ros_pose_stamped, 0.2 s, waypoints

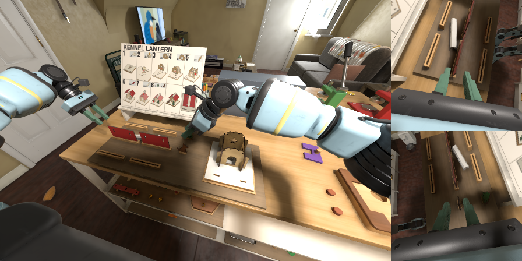R 544 146 945, 1 59 -81, 100 0 1, 28. L 544 531 924, 2 -59 -81, -100 -6 2, 28. Base. Head 15 42. Camera 211 22 1268, 72 19 -67, 26 -97 0
right_pose: {position: {x: 0.5435, y: 0.1457, z: 0.9448}, orientation: {x: -0.669, y: -0.674, z: -0.224, w: 0.217}}
right_gripper: {position: 0.0280}
left_pose: {position: {x: 0.5442, y: 0.5312, z: 0.9236}, orientation: {x: 0.695, y: -0.648, z: 0.220, w: 0.219}}
left_gripper: {position: 0.0285}
base: {forward: 0.0000, left: 0.0000, turn_left: 0.000}
head: {pan: 0.262, tilt: 0.733}

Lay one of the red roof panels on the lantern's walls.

right_pose: {position: {x: 0.5445, y: 0.1802, z: 0.9301}, orientation: {x: -0.669, y: -0.674, z: -0.226, w: 0.216}}
left_pose: {position: {x: 0.5434, y: 0.5469, z: 0.9122}, orientation: {x: 0.672, y: -0.670, z: 0.222, w: 0.223}}
base: {forward: 0.0000, left: 0.0002, turn_left: 0.000}
